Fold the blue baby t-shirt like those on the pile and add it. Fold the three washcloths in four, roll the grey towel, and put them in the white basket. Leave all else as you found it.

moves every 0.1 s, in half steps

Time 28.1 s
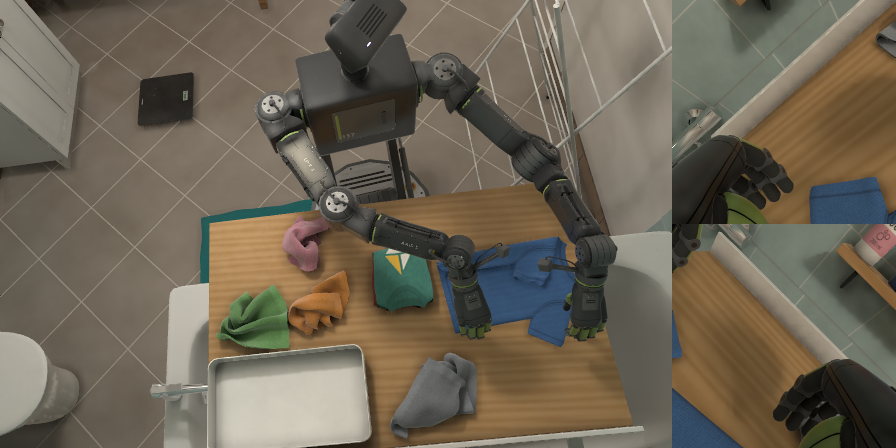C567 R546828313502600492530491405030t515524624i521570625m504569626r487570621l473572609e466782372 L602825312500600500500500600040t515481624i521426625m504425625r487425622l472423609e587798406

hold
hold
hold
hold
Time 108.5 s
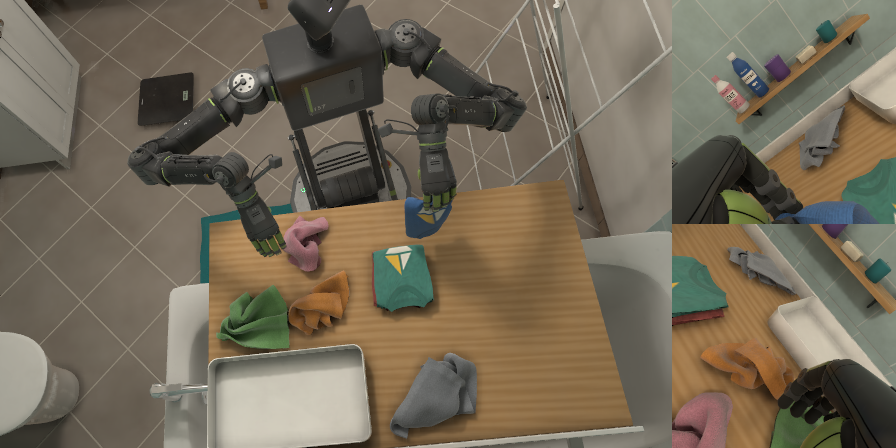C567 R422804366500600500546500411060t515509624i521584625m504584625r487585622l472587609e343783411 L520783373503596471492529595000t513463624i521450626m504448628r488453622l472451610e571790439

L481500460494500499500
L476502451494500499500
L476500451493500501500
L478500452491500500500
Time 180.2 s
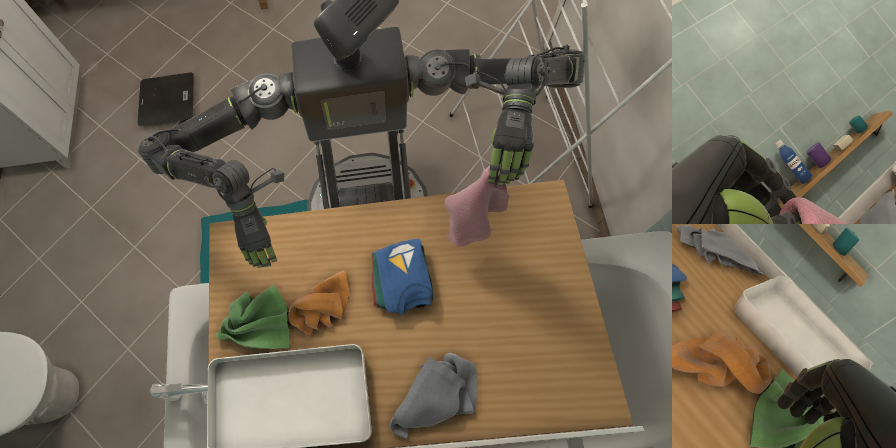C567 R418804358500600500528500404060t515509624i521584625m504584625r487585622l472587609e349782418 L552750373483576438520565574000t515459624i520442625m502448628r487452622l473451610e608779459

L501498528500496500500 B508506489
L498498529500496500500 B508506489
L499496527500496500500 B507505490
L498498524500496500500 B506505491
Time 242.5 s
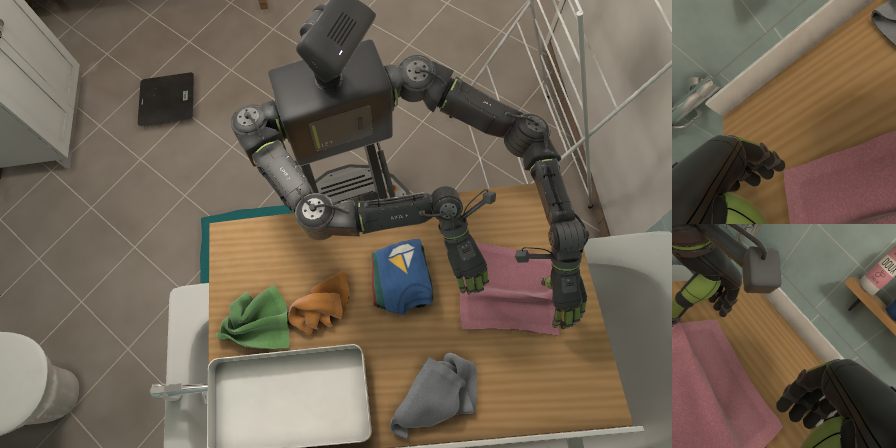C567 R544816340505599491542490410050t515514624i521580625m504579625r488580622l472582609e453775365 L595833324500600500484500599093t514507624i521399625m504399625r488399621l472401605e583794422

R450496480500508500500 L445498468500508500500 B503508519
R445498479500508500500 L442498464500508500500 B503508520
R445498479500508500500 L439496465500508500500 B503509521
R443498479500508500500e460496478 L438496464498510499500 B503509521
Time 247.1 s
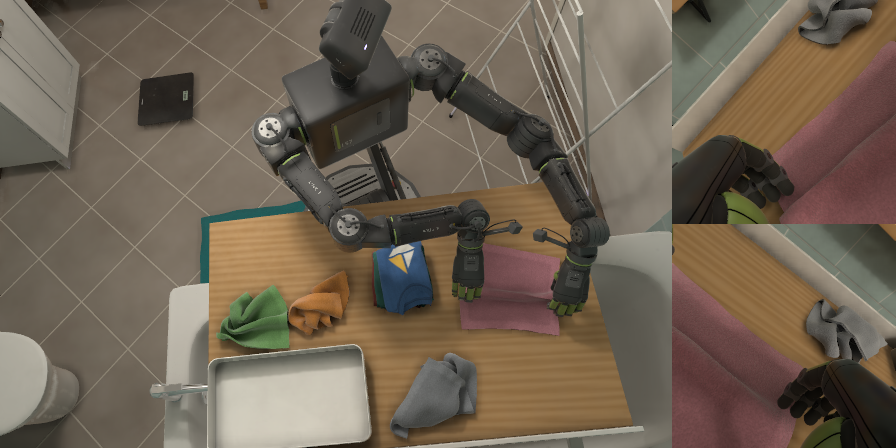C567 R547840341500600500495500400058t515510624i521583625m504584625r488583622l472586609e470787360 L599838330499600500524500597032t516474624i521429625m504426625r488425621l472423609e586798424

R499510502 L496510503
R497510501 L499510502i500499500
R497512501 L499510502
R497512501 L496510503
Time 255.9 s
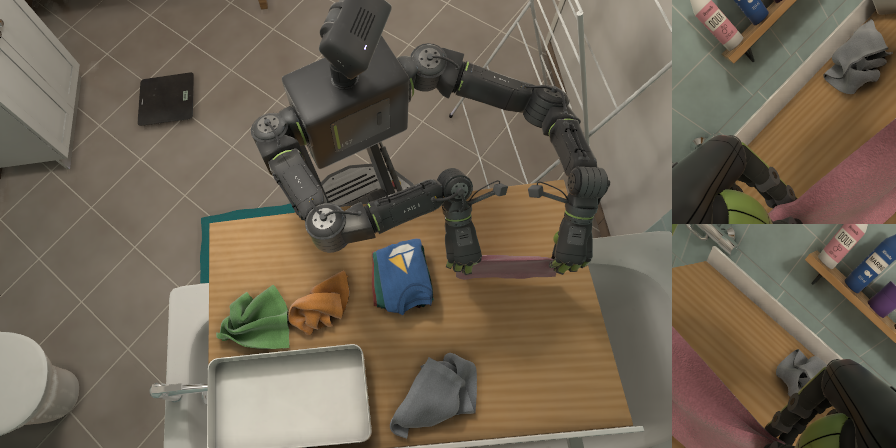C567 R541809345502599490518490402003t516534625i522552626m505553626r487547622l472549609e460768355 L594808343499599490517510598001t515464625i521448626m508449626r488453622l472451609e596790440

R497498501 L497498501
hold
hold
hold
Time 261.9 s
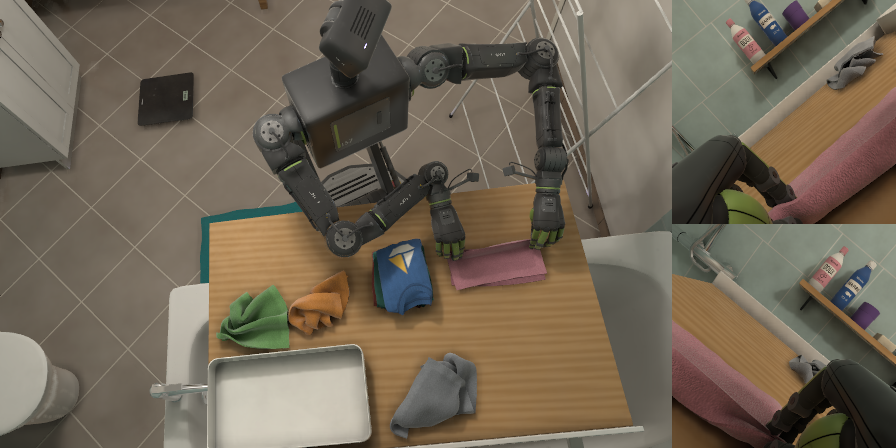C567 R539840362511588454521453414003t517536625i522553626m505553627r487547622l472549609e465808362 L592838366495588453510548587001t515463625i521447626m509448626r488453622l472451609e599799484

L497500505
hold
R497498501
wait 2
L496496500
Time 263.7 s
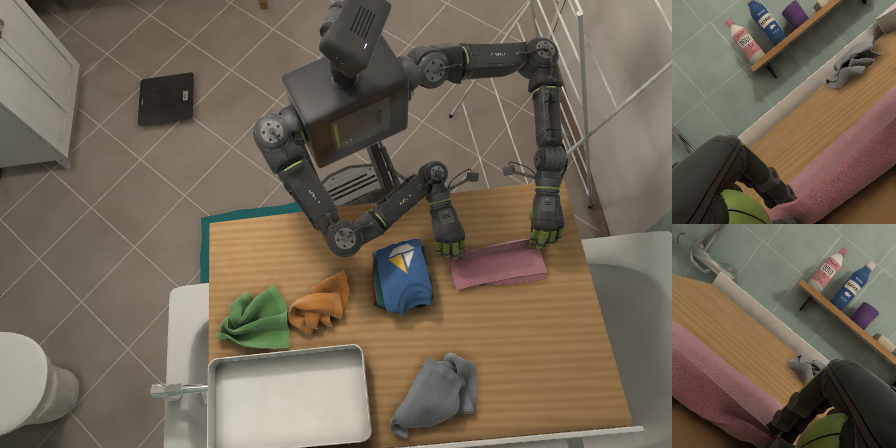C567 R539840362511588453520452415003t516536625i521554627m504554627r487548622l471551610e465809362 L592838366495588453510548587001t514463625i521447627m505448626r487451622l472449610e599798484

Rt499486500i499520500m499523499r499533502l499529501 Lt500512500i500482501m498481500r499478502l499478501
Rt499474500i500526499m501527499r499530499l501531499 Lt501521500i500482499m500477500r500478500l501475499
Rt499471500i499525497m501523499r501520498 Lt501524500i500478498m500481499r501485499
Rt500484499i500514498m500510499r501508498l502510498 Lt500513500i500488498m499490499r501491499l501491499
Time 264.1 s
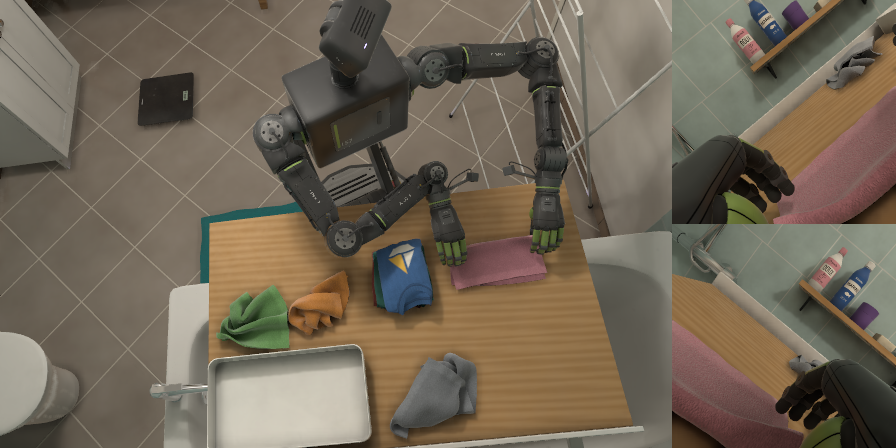C567 R539840362511588453520452415049t515515625i521578626m504580625r487580622l471581610e465809362 L592838366495588453510548587038t515480624i521428626m505426626r487429622l472425610e599798484

Rt500496500i500504500 Lt500503500i500494500r500493499l501496500
Rm500499500
Ri500499500 Li500501500r500498500
Li500501500
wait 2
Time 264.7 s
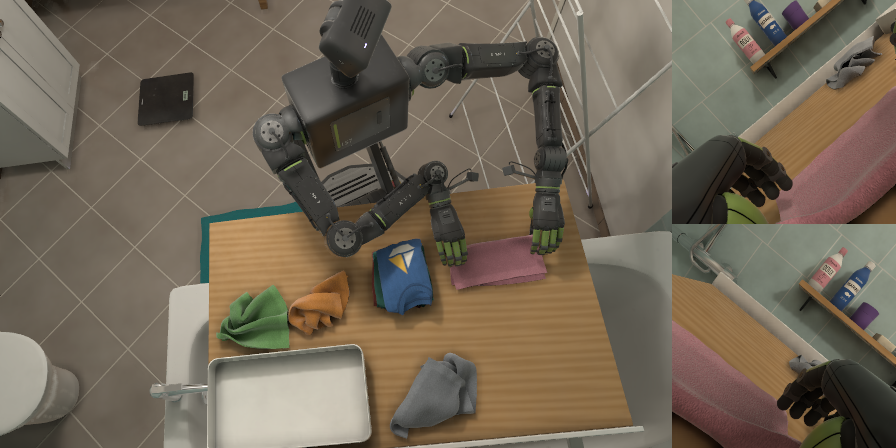C567 R539840362511588453520452415056t515511625i521582625m504582625r487583622l472585609e465809362 L592838366495588453510548587045t515483624i521423625m504423625r488423622l473421610e599798484

R497498501t500500499 L496496500
R496496503502500501500 L497492501
R498492504502498501500 L498490504
R498490504503498499500 L498490504
R498490504503498499500 L498492504
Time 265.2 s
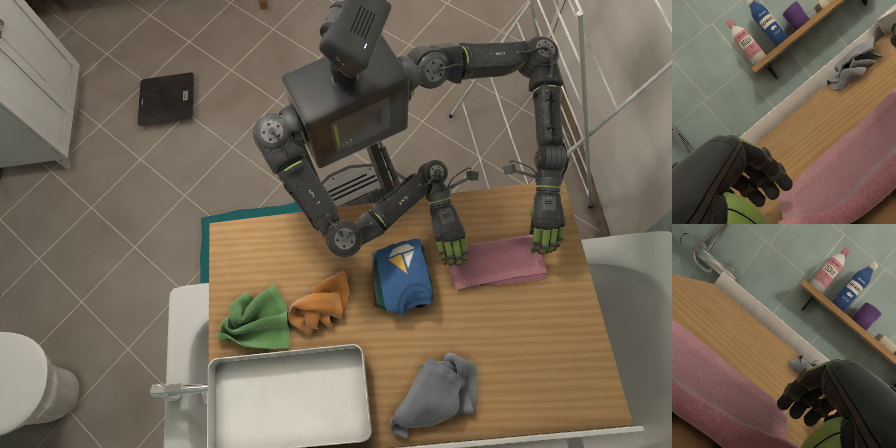C567 R539839362511589455521453414056t515511624i521582625m504582625r487583622l472585609e464809362 L592837367495588453510548587045t515483624i521423625m504423625r488423622l473421610e599798485

R498492504502498501500 L498492504
R498492504 L498492504
L496494503
hold
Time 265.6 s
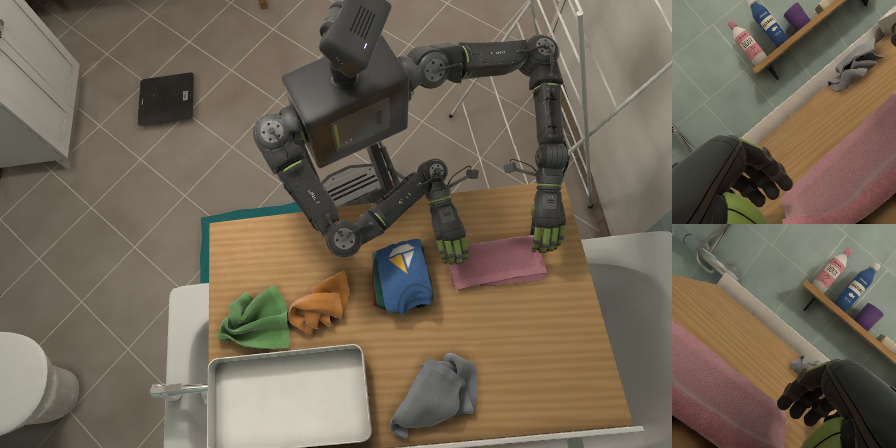C567 R539838363511589456522454414056t515511624i521582625m504582625r487583622l472585609e465808362 L592836367495588453510548587045t515483624i521423625m504423625r488423622l473421610e599797485

hold
hold
R499482502506490501500 L498482504
R501464503510480503500 L499464506503502499500
R501460503510476503500 L498458508
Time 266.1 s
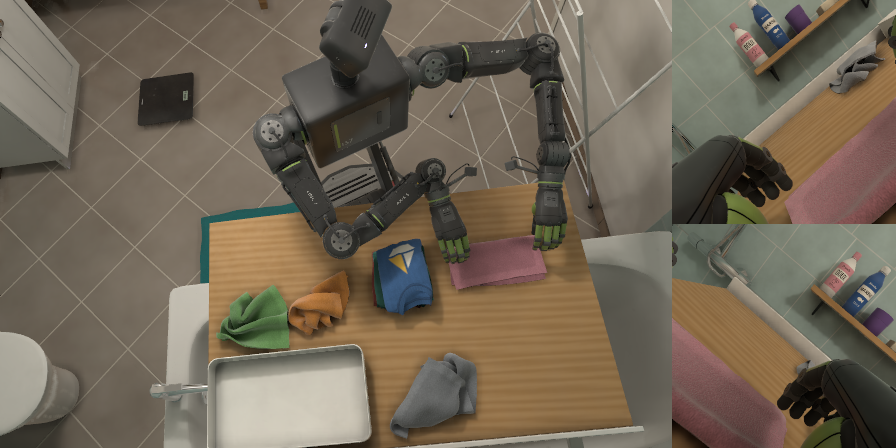C567 R540834363513591460529458414056t515511624i521582625m504582625r487583622l472585609e463806360 L592833368494588453510547588045t515483624i521423625m504423625r488423622l473421610e599796486

R504468502512476504500 L499464506503500499500
R510476499511474506500 L499470506503500499500
R514482496508472507500 L499474506
R517486493508472507500 L501478507502502501500
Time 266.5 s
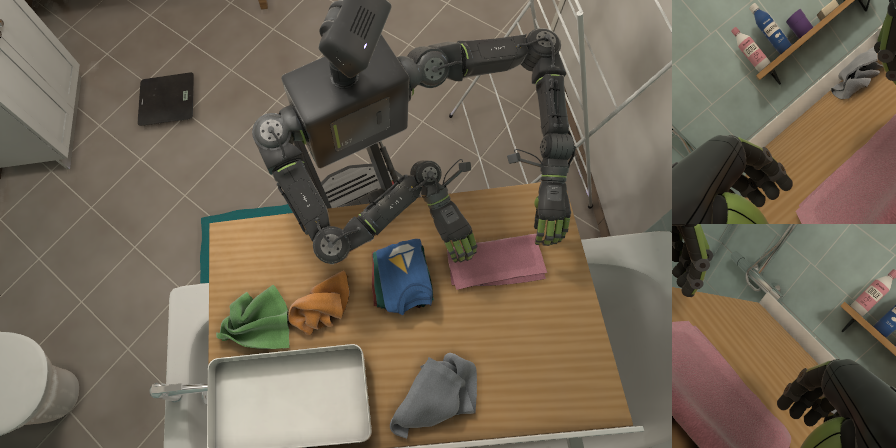C567 R542829363516594470548466419056t515511624i521582625m504582625r487583622l472585609e458803356 L593826369495589455511546588045t515483624i521423625m504423625r488423622l473421610e599793487

R520492493508472507500e486484488 L501482507
R520494493506472506500e486482488 L501482507500502500500
R518494492506472506500 L501482507501504498500
R520492493509472505500 L501482507
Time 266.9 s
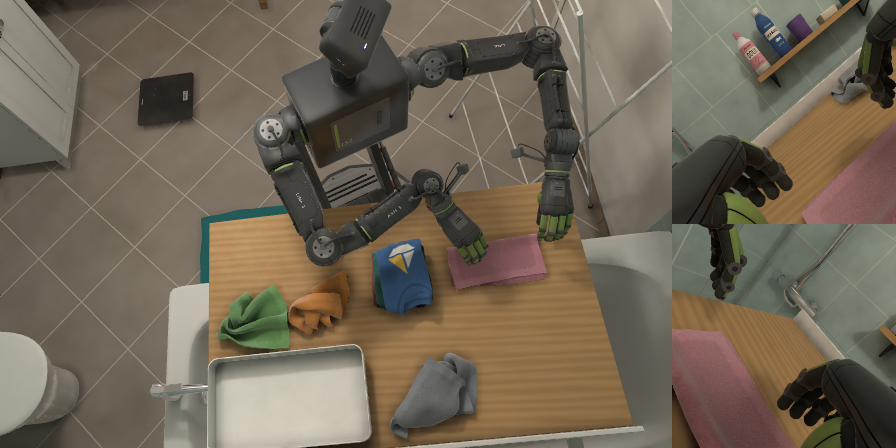C567 R547828362516596478566473430056t515511624i521582625m504582625r487583622l472585609e455799353 L593823371494589456513545589045t515483624i521423625m504423625r488423622l473421610e599791488

R520494493508472507500 L501482507
R520494493508472507500 L501482507500502500500
R520492493508472507500 L501482507
R519494494506472506500 L501482507502502501500
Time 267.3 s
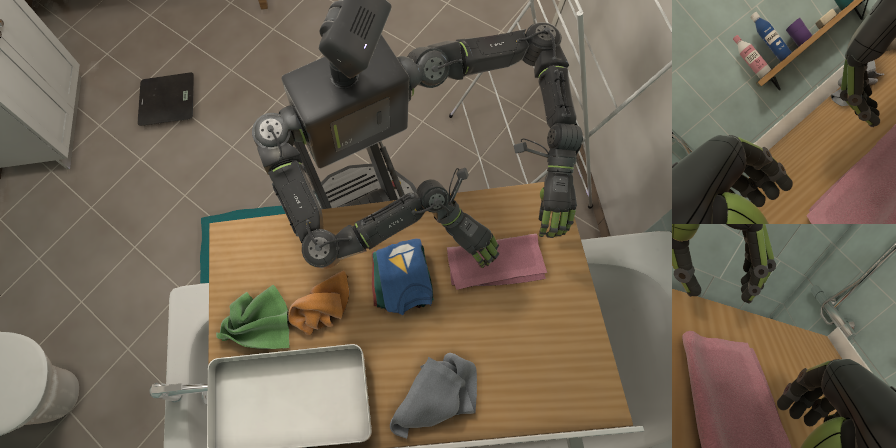C567 R552827360515598488581481444056t515511624i521582625m504582625r487583622l472585609e453797352 L594820372493590456514545588045t515483624i521423625m504423625r488423622l473421610e599790489

R519496494506472506500 L501484507503504499500
R517498493506472506500 L501486507
R517502493503472506500 L501488507500502500500
R517504493501472507500 L501488507
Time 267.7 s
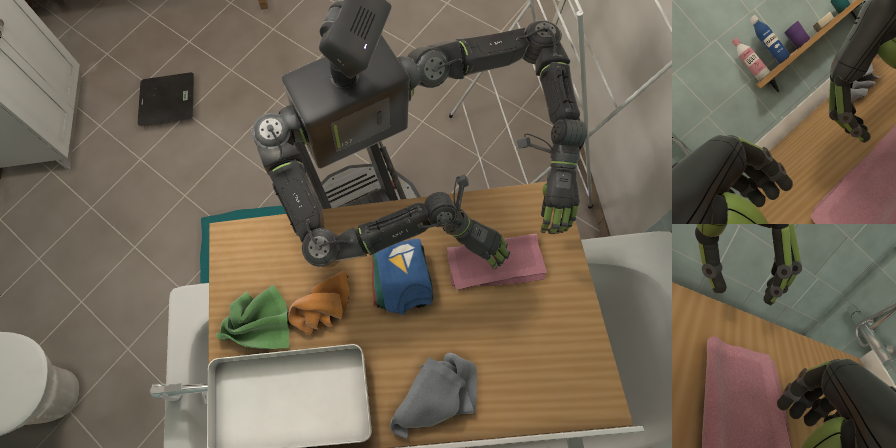C567 R556828359512599495591487460056t515511624i521582625m504582625r487583622l472585609e454795352 L595817373493590457516543589045t515483624i521423625m504423625r488423622l473421610e599789490

R517506493501470507500 L500488509500502500500
R517506493501470507500 L500488509500504500500
R516506495502470505500 L501488507
R516506495502470505500e527488510 L501488507500502500500
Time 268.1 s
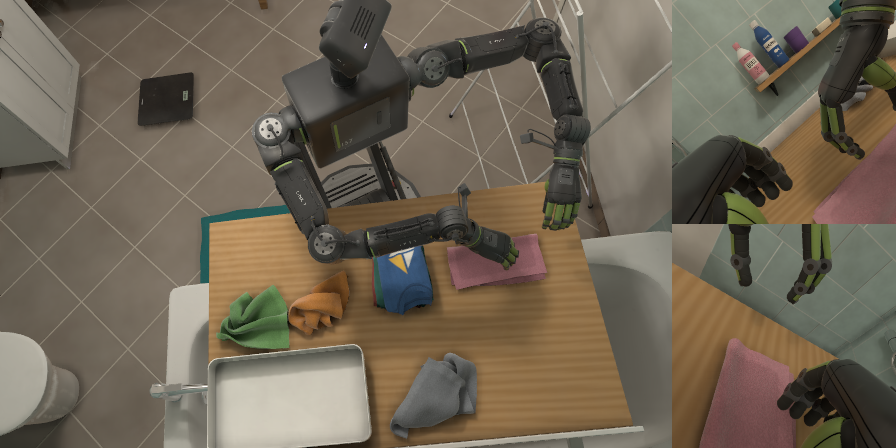C567 R561830358506600498598493484056t515511624i521582625m504582625r487583622l472585609e458794354 L595815375491590457517544588045t515483624i521423625m504423625r488423622l473421610e599788491

R516508495501470507500e532482513 L501488507
R517508493500472509500e536478517 L501488507500502500500
R516506495501474507500e538474518 L501488507500504500500
R508502498501484503500
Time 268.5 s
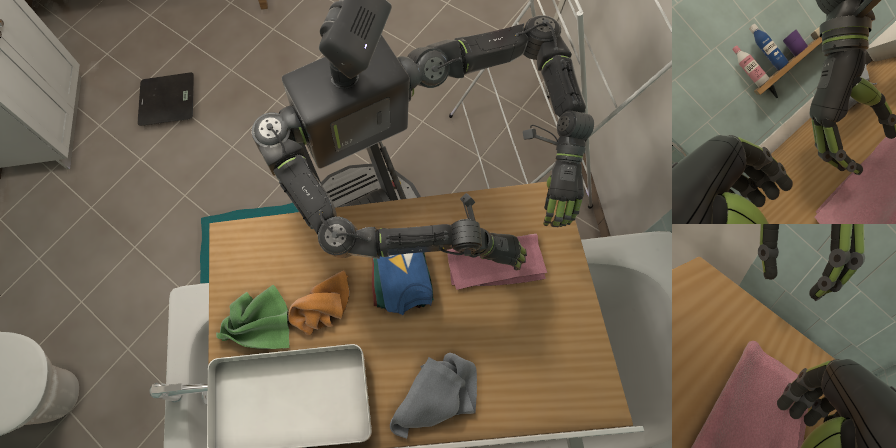C567 R565832356500600500600500506056t515511624i521582625m504582625r487583622l472585609e465789357 L596813377490590457519544588045t515483624i521423625m504423625r488423622l473421610e599787492

R500498500500494500500
hold
hold
hold
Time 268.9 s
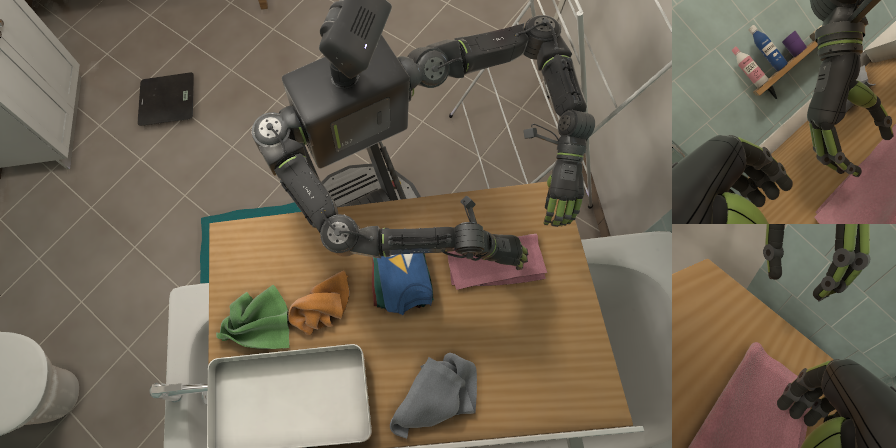C567 R565832356500600500600500508056t515511624i521582625m504582625r487583622l472585609e466789357 L596813377490590457519544588045t515483624i521423625m504423625r488423622l473421610e599787492

hold
L499498502
hold
hold
hold
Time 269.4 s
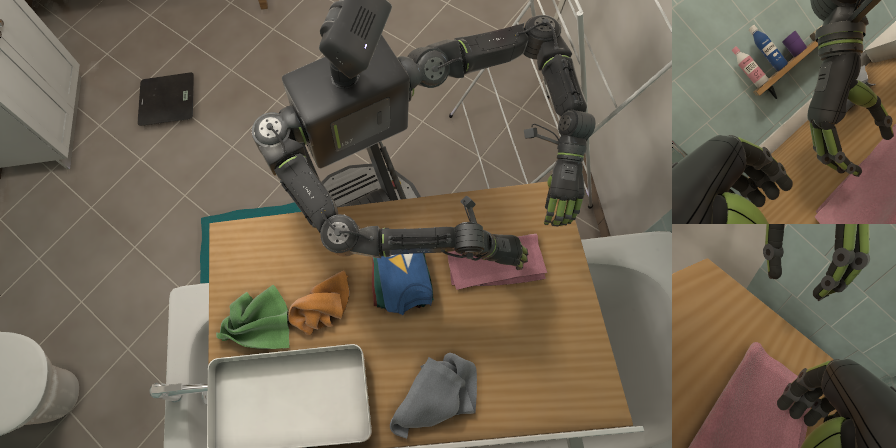C567 R565832356500600500600500508056t515511624i521582625m504582625r487583622l472585609e466789357 L596813377490590457519544588045t515483624i521423625m504423625r488423622l473421610e599787492

R497512501e504500502
R498526504e502496501
R498530504
R498528504
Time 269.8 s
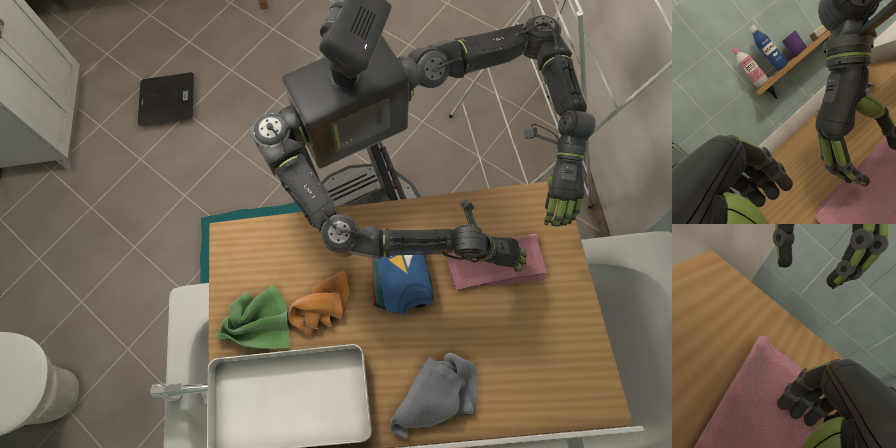C567 R566838357500600500600500508056t515511624i521582625m504582625r487583622l472585609e466789357 L596813377490590457519544588045t515483624i521423625m504423625r488423622l473421610e599787492

R497524501
R497518501
R499516502
R498514504
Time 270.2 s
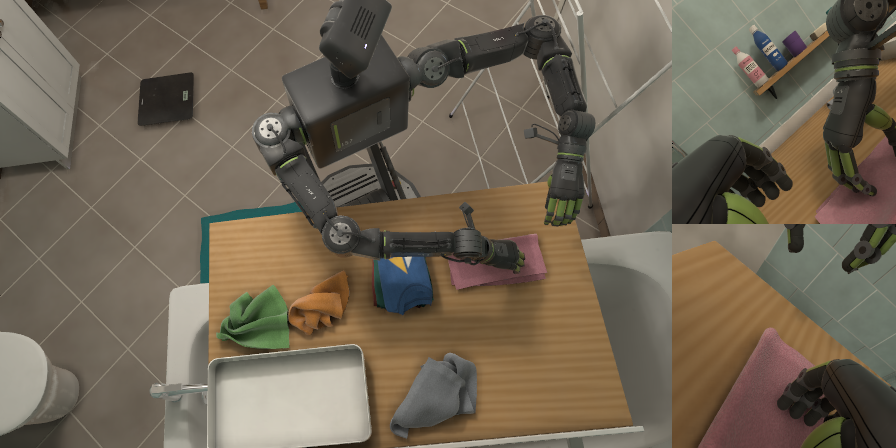C567 R566842357500600500600500508056t515511624i521582625m504582625r487583622l472585609e466792358 L596813377490590457519544588045t515483624i521423625m504423625r488423622l473421610e599787492

R496508503
hold
Rt500500501
hold
Ri500500501
R497502501
R497504501
Rm500500501
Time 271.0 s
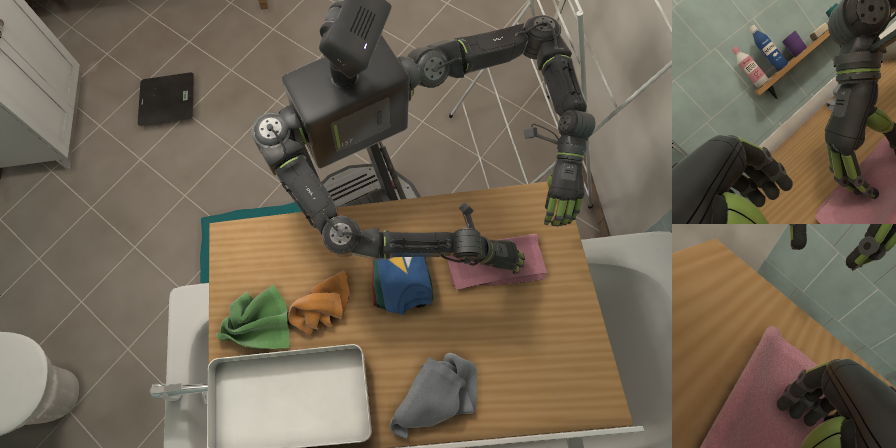C567 R566843357500600500600500508056t515512625i521582626m504582625r487583622l472585609e466793358 L596813377490590457519544588045t515483624i521423625m504423625r488423622l473421610e599787492

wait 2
Rt500504500i500496500m500495500r500495500l500494500
hold
Ri500495500m500494500r500495500l500495500
R496504500t500504500i500494500m500494500r500495500l500494500
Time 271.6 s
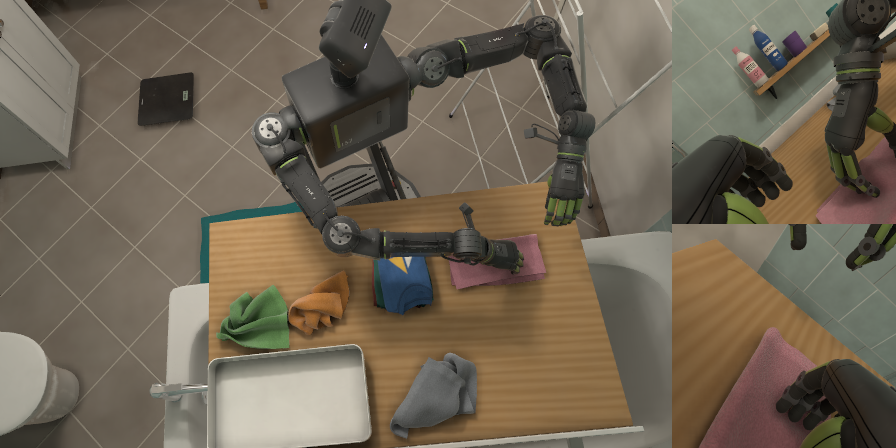C567 R566843357501600500600499508051t515513625i521579626m504578626r487578622l472579609e466793358 L596813377490590457519544588045t515483624i521423625m504423625r488423622l473421610e599787492

Rt500504500i500494500m500494500r500495500l501494500
Rt500504500i500493500m500494500r500494500l501494500
Rt500505500i500493500m500494500r500494500l500495500
Rt501505500i500492500m500494500r500494500l500495500
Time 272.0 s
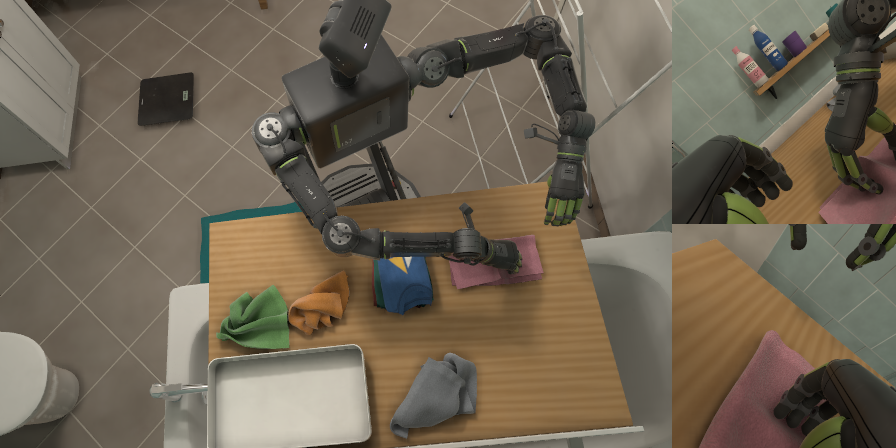C567 R566843357501600500600499508042t514515625i521572626m504571626r487571622l473572609e466793358 L596813377490590457519544588045t515483624i521423625m504423625r488423622l473421610e599787492

Rt501506499i500492499m500494499r500494500l500495500
Rt501507499i500492499m500494499r500494500l500495500
Ri500492500m500495500r500494500l500495500
Rt500505500i500494500m500496500r500494500l500495500
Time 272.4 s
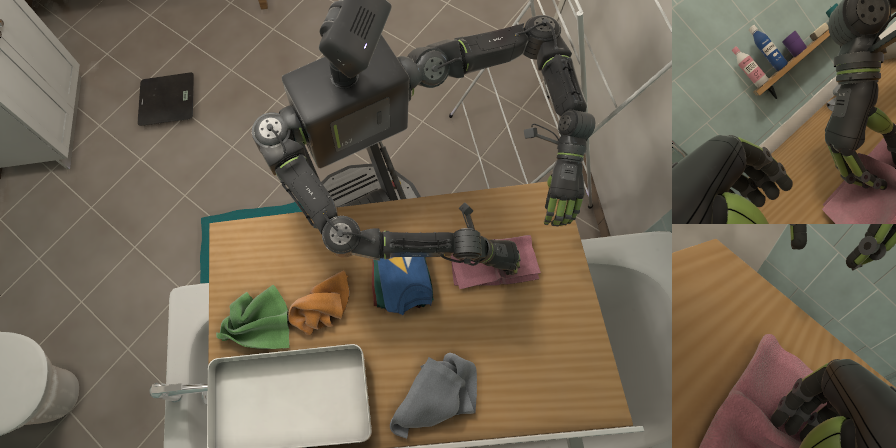C567 R566843357500600500600500508029t515520624i521563626m504564625r487563622l472565609e466793358 L596813377490590457519544588045t515483624i521423625m504423625r488423622l473421610e599787492

Rt500505500i500493499m500496500r500494500l500495500
Rt500505500i500492499m500496500r500494500l500495500
Rt500506500m500496500r500494499l500495500
Rt500507500i500494500m500496501r500494499l500495500
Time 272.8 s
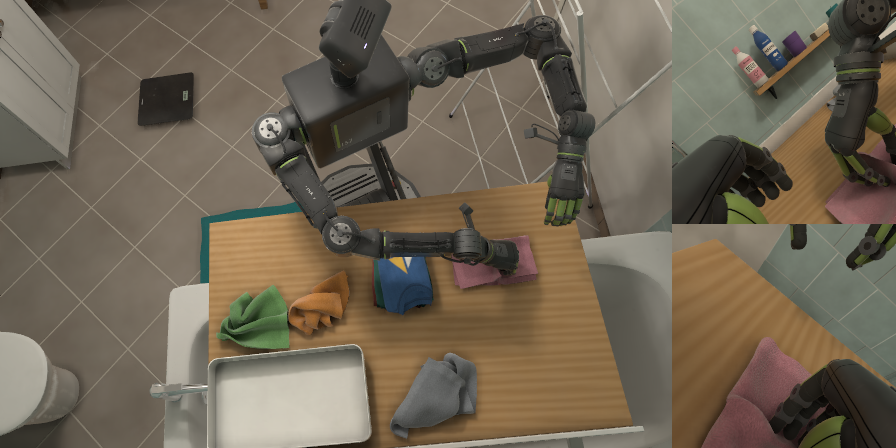C567 R566843357500600500600500508021t515523625i521557626m504559625r487556622l472559609e466793358 L596813377490590457519544588045t515483624i521423625m504423625r488423622l473421610e599787492

Rt500508500i500493500m500496501r500494500l500495500
Rt500509500i500493499m500495500r500495500l500495500
Rt500509499i500492498m500494499r500494500l500495500
Rt500504499i500496499m500494499l501495500
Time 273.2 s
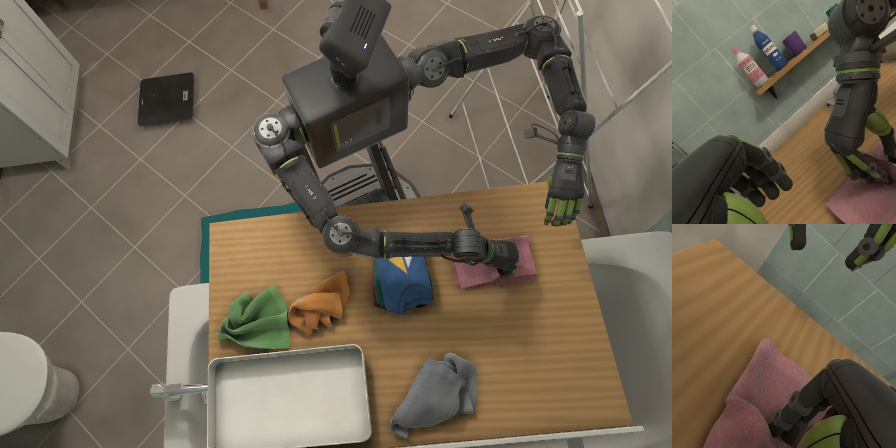C567 R566843357501600500600499508013t515526626i521553626m504555626r487550622l472553609e466793358 L596813377490590457519544588045t515483624i521423625m504423625r488423622l473421610e599787492

Rm500494499
Rm500494499
Rm500493499l500499500
Rt501514497i499492497m500497498
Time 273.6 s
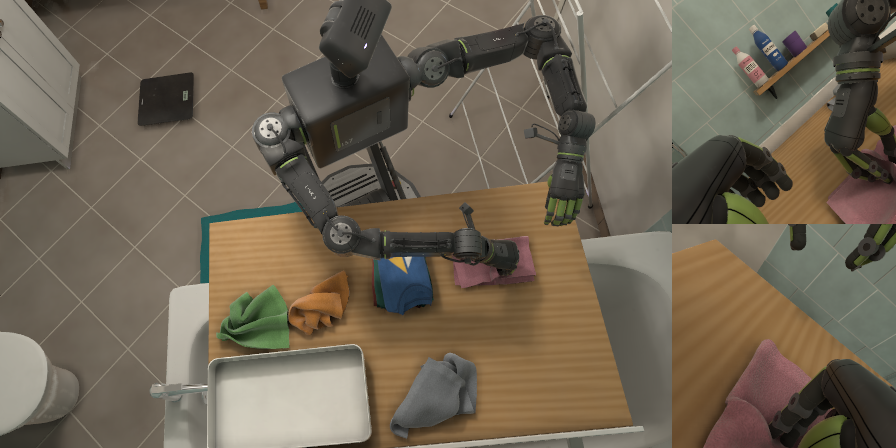C567 R566843357501600500600499508011t515525625i521552626m504552626r487547622l473549609e466793358 L596813377490590457519544588045t515483624i521423625m504423625r488423622l473421610e599787492

Rt503529491i498485494m501493496
Rt505542483i497478490m501490494
Rt506542480i498476488m501489493
Rm501488494
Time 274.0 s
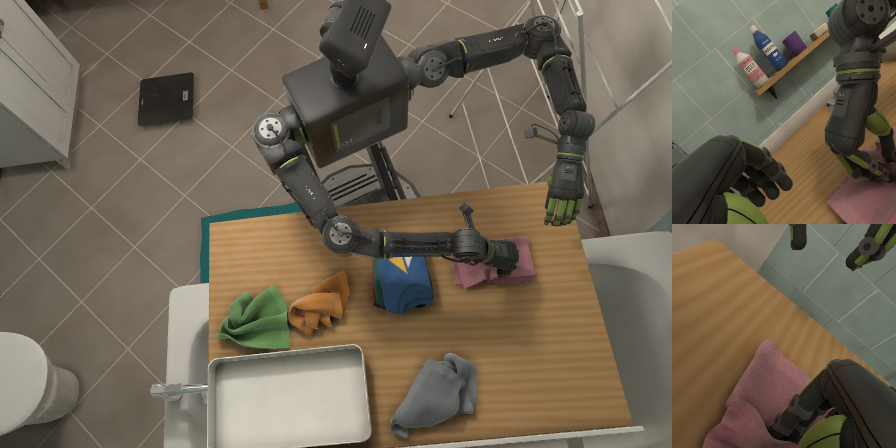C567 R566843357501600500600499508004t515532624i521550626m504551626r487547622l472549609e466793358 L596813377490590457519544588045t515483624i521423625m504423625r488423622l473421610e599787492

Rt505540480
Ri497475488
Rm498487493
hold
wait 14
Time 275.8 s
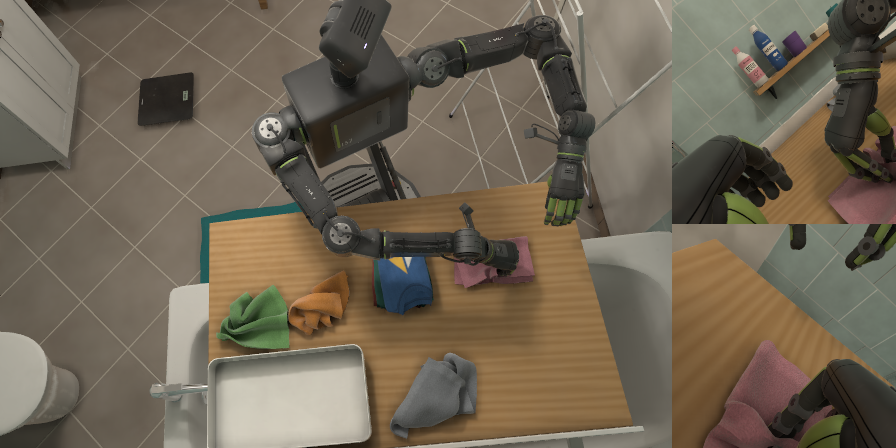C567 R566843357501600500600499508004t515532624i521551626m508552626r487548622l472549609e466793358 L596813377490590457519544588045t515483624i521423625m504423625r488423622l473421610e599787492

R496494503
R496482503
R497474501
R496470500
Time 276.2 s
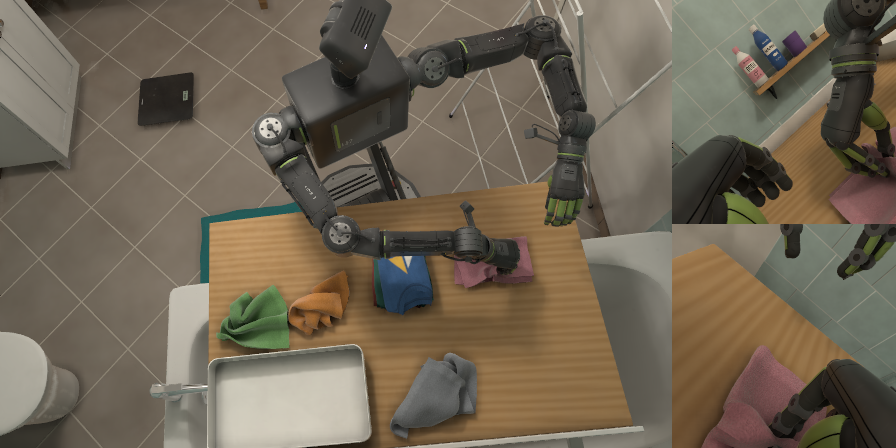C567 R566840357500600500600500508004t515532624i521551626m508552626r487548622l472549609e466791358 L596813377490590457519544588045t515483624i521423625m504423625r488423622l473421610e599787492

R497468501
R497470501
R496472503
R496472503
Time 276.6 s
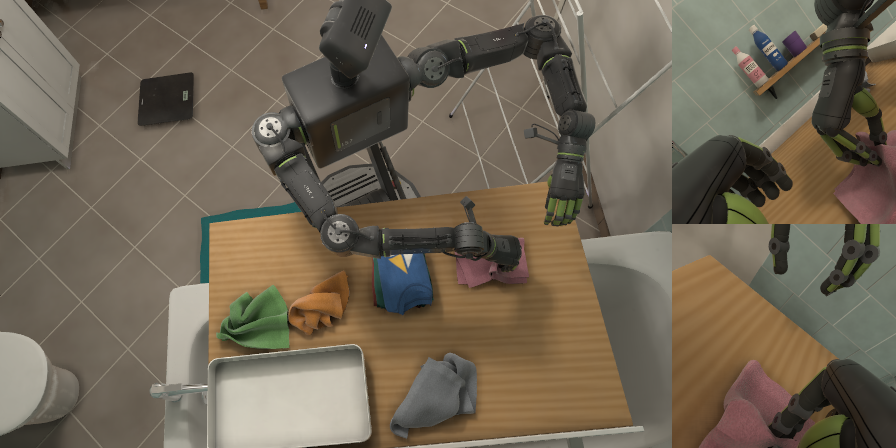C567 R566834357500600500600500508004t515532624i521551626m508552626r487548622l472549609e466788357 L596813377490590457519544588045t515483624i521423625m504423625r488423622l473421610e599787492

R497470501e504476500
R497472501e504472500
R497482501e502480501
Re505498503
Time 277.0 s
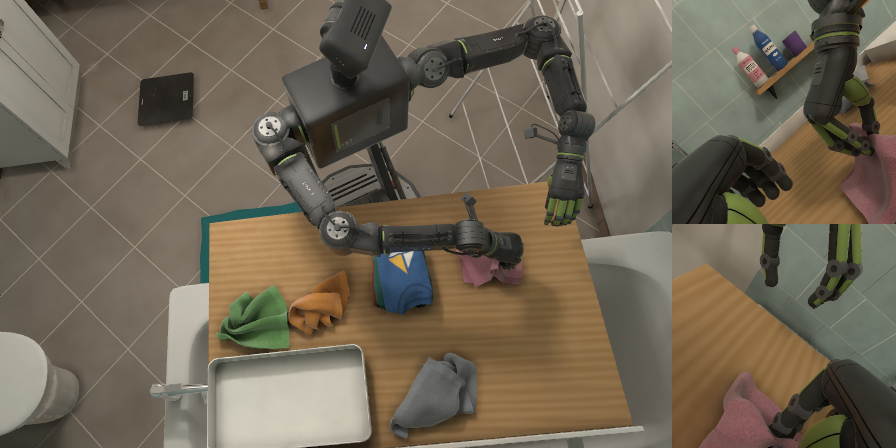C567 R566829357500600500600500508004t515532624i521551626m508552626r487548622l472549609e466784357 L596813377490590457519544588045t515483624i521423625m504423625r488423622l473421610e599787492

hold
L497498501
hold
hold
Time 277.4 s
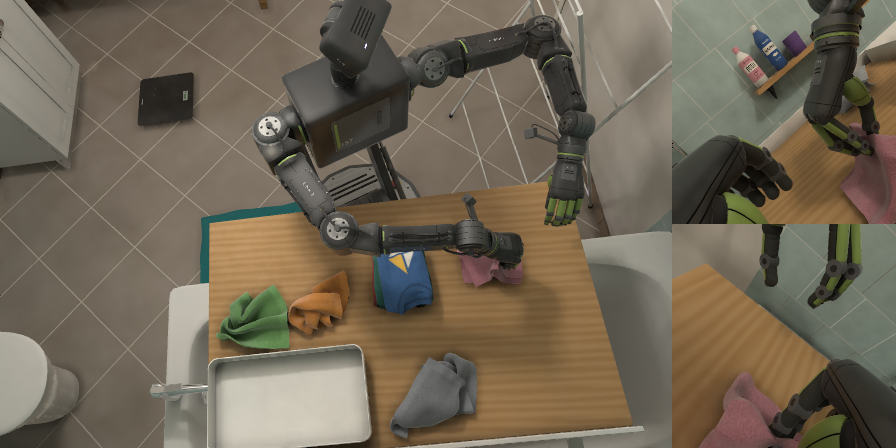C567 R566829357500600500600500508004t515532624i521551626m508552626r487548622l472549609e466784357 L596813377490590457519544588045t515483624i521423625m504423625r488423622l473421610e599786492

R497482501
R496466498
R497458496
R497458496e507466504 Le500504500
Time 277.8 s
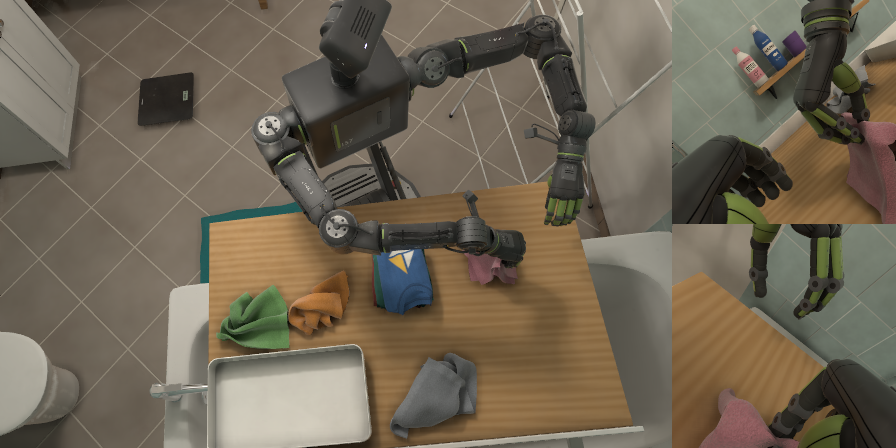C567 R566823356500600500600500508004t515532624i521551626m508552626r487548622l472549609e466781357 L596813377490590457519544588045t515483624i521423625m504423625r488423622l473421610e599786492

R498460499e509460505
R496460498e504468505
R496460498
R497458496
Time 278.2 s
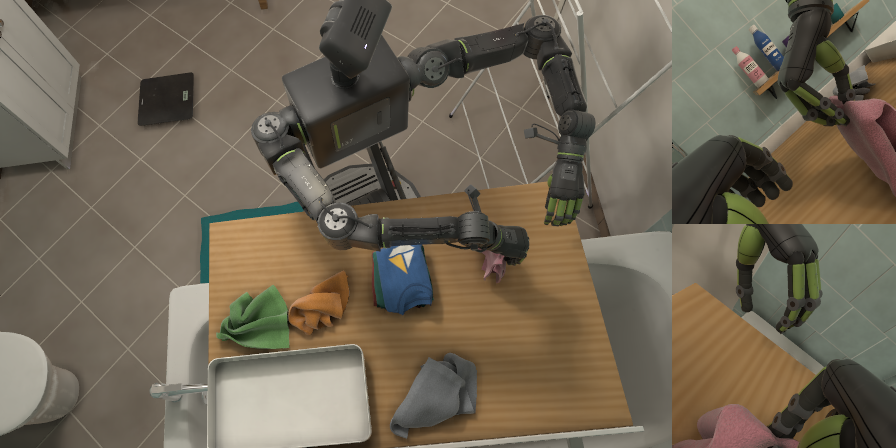C567 R566816355500600500600500508004t515532624i521551626m508552626r487548622l472549609e466774358 L596813377490590457519544588045t515483624i521423625m504423625r488423622l473421610e599787492

R498460499
R496460498
R496460498
R498462499e508470511
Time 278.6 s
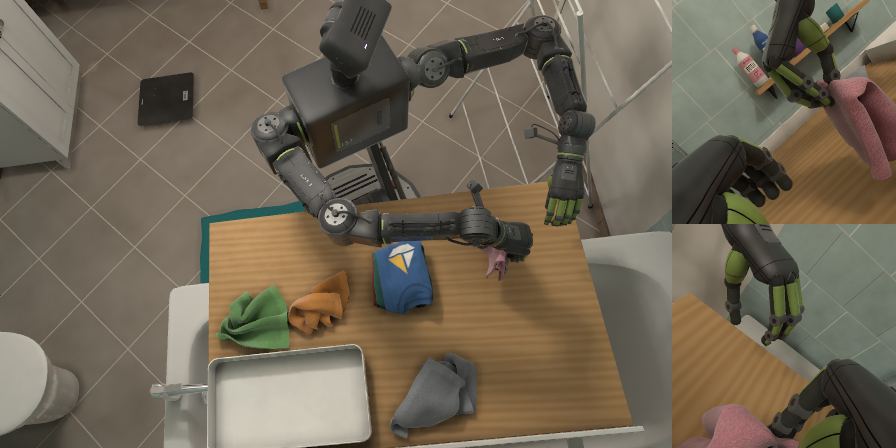C567 R566806354500600500600500508004t515532624i521551626m508552626r487548622l472549609e467770359 L596813377490590457519544588045t515483624i521423625m504423625r488423622l473421610e599787492

R497476501
R496490500
hold
hold
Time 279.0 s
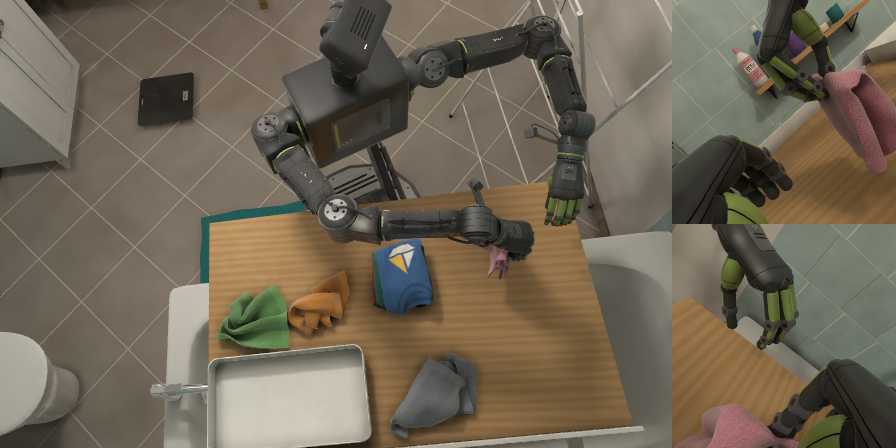C567 R566804354500600500600500508004t515532624i521551626m508552626r487548622l472549609e467767359 L596813377490590457519544588045t515483624i521423625m504423625r488423622l473421610e599787492

hold
hold
hold
hold
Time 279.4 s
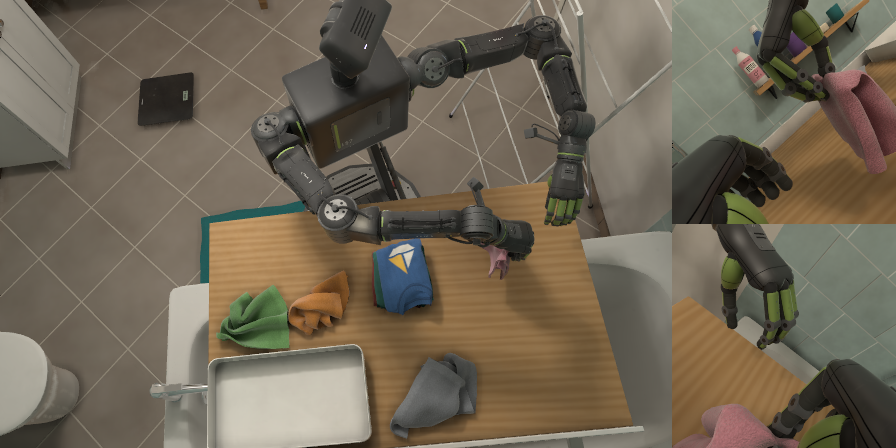C567 R566804354500600500600500508004t515532624i521551626m508552626r487548622l472549609e467767359 L596813377490590457519544588045t515483624i521423625m504423625r488423622l473421610e599787492

hold
hold
hold
hold
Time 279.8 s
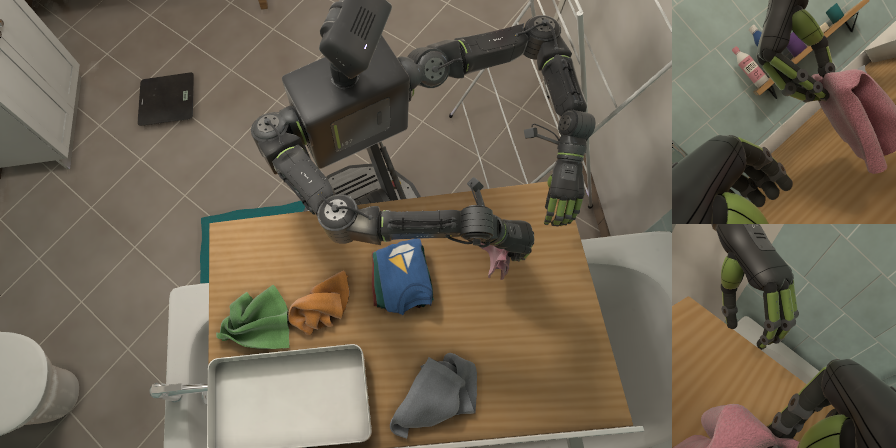C567 R566804354500600500600500508004t515532624i521551626m508552626r487548622l472549609e467767359 L596813377490590457519544588045t515483624i521423625m504423625r488423622l473421610e599787492

hold
hold
hold
hold
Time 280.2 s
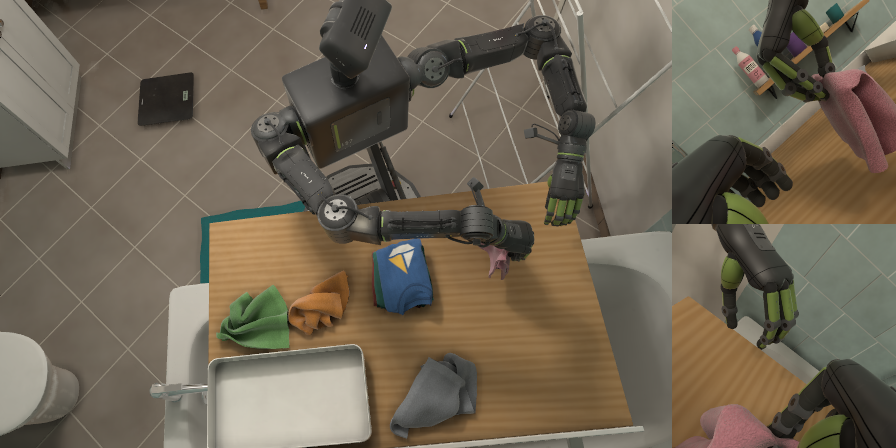C567 R566804354500600500600500508004t515532624i521551626m508552626r487548622l472549609e467767359 L596813377490590457519544588045t515483624i521423625m504423625r488423622l473421610e599787492

hold
hold
hold
hold
hold
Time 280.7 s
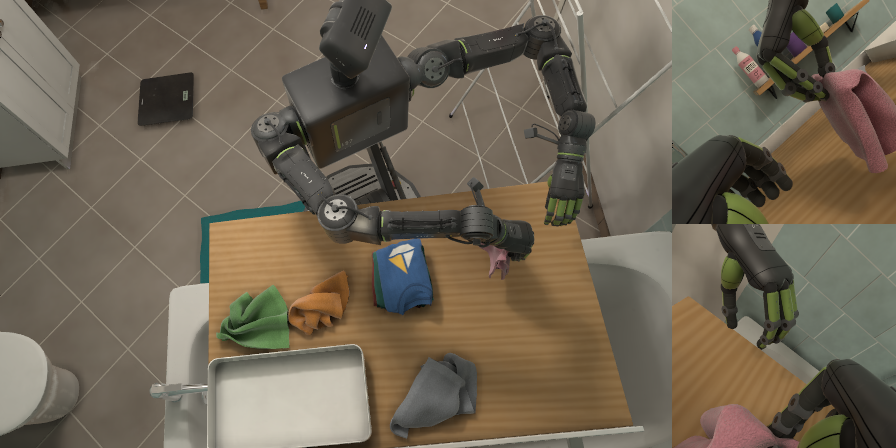C567 R566804354500600500600500508004t515532624i521551626m508552626r487548622l472549609e467767359 L596813377490590457519544588045t515483624i521423625m504423625r488423622l473421610e599787492

hold
hold
R476482485501508498500
R455468466499516497500
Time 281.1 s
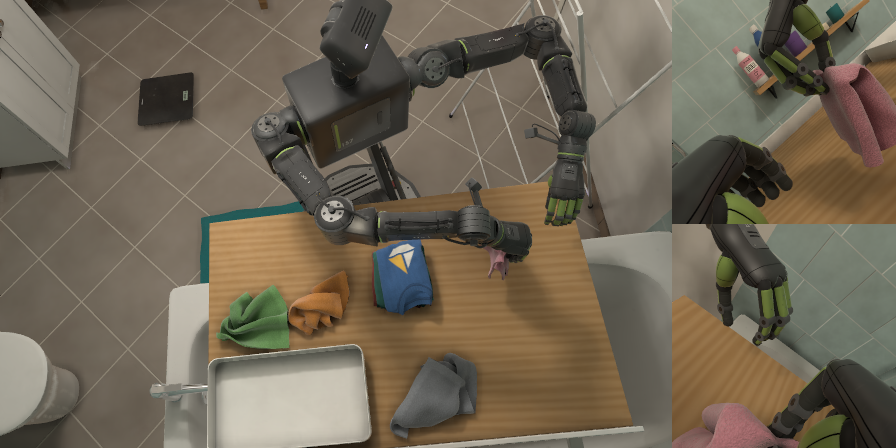C567 R563802352501600500600499504004t515532624i521551626m508552626r487548622l472549609e465767358 L597813377490590457519544588045t515483624i521423625m504423625r488423622l473421610e599787492

R443462458499518497500
R443466458501518498500
R444470461501520498500
R444472461499520497500
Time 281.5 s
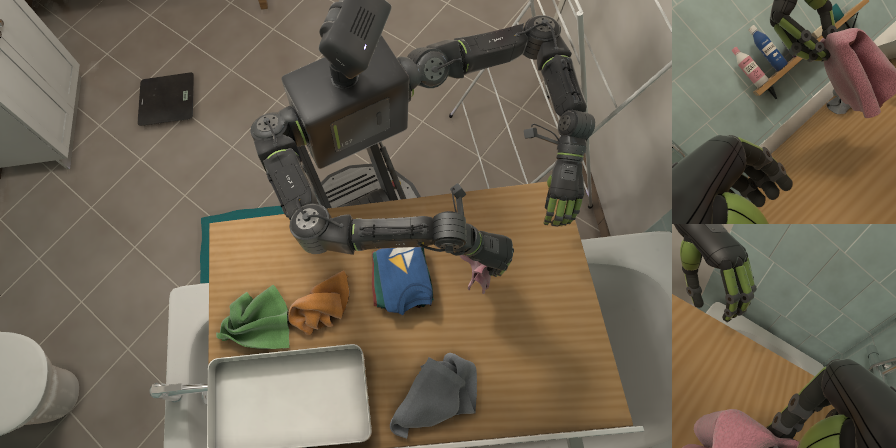C567 R551796342502600500599498489004t515533624i521550626m508552626r487548622l472549609e453763352 L596813377490590457519544588045t515483624i521423625m504423625r488423622l473421610e599787492

R440478459499518497500e445480484
R439482458499520497500
R434486458499520497500
R432492457499520497500
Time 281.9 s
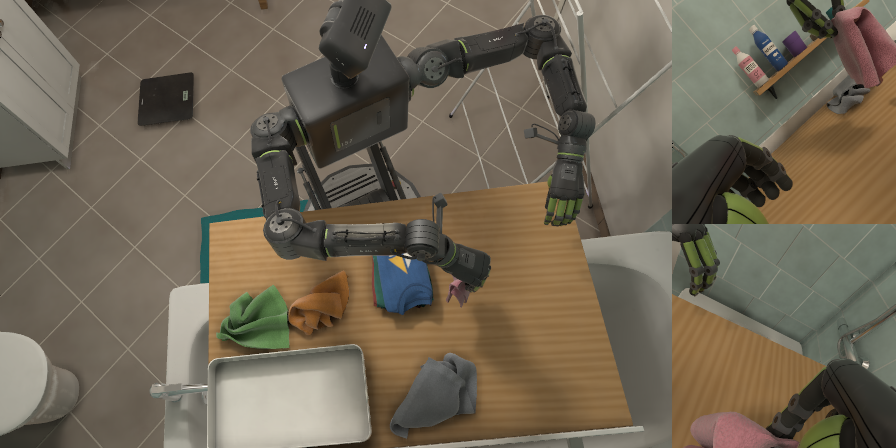C567 R538793332505600498597495474004t514533624i521550626m508552626r487548622l472549609e439760349 L596813377490590457519544588045t515483624i521423625m504423625r488423622l473421610e599787492

R434494458499520497500
R433494459497520496500
R433494459497520496500
R432494457499520497500e444498499
